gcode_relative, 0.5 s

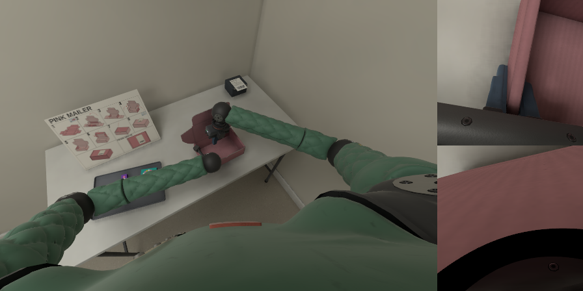R 626 -114 101, -5 19 -98, 28 -94 -19, 0. L 561 -36 24, 48 14 -87, 28 -96 0, 8. Base. Camera 129 -18 879, 51 -12 -85, -23 -97 0

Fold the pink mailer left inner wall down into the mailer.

T1 G91 G1 X-12.9 Y74.9 Z-7.4 A7.2 B2.2 C0.2 S0.0
T2 G91 G1 X-0.3 Y-0.4 Z-0.1 A0.0 B0.0 C0.0 S0.2
M100 (base) 0.0 -0.1 0.0
